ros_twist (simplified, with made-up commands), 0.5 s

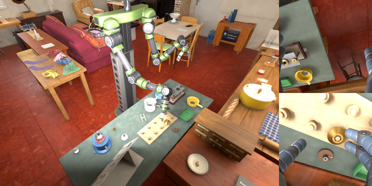R 672 -215 888, -1 -1 -100, -48 88 0, 62, tips 0 -40 145, 12 39 147, -12 39 146. L 385 480 1067, 0 0 -100, 34 94 0, 126, tips 0 75 145, 12 -74 147, -12 -74 147. Base. Camera 1136 -902 1875, -56 51 -66, 69 72 -3

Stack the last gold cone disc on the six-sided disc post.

right_twist: {linear: {x: 0.023, y: 0.057, z: -0.075}, angular: {x: 0.01, y: -0.01, z: 0.15}}
right_gripper: {position: 0.063}
right_thumb: {thumb_x: 0.000, thumb_y: 0.000, thumb_z: 0.000}
right_index: {index_x: 0.000, index_y: 0.000, index_z: 0.000}
right_middle: {middle_x: 0.000, middle_y: 0.000, middle_z: 0.000}
left_twist: {linear: {x: 0.000, y: 0.001, z: 0.000}, angular: {x: 0.00, y: 0.00, z: 0.00}}
left_gripper: {position: 0.126}
left_thumb: {thumb_x: 0.000, thumb_y: 0.000, thumb_z: 0.000}
left_index: {index_x: 0.000, index_y: 0.000, index_z: 0.000}
left_middle: {middle_x: 0.000, middle_y: 0.000, middle_z: 0.000}
cmd_vel: {linear: {x: 0.000, y: 0.000}, angular: {z: 0.000}}
